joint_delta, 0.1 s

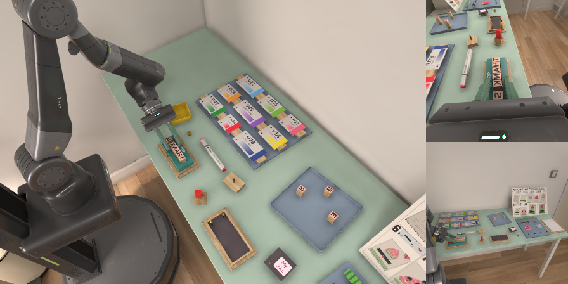R joints -18 39 103 123 -67 139, 424 -29 851, 9 -78 -61, -99 -11 0, 30. Torso joints 390. Base. Camera 378 -638 1651, 17 56 -81, 90 -43 -11

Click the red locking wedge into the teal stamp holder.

R508473500507491478500 B500500500
